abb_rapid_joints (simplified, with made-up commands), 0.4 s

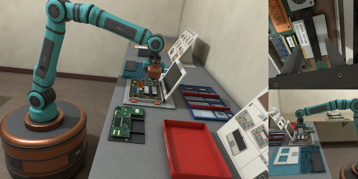R joints -57 13 91 0 75 78, 461 606 54, 0 0 -100, 36 93 0, 47. Camera 1367 155 478, -84 33 -43, 32 94 9
MoveAbsJ [-56.6,13.3,91.4,-0.1,75.0,77.9], v10, fine, tool0;
g_MoveTo 47.1;

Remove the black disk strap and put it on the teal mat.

MoveAbsJ [-56.6,13.7,92.9,-0.1,73.1,77.9], v40, fine, tool0;
g_MoveTo 23.7;
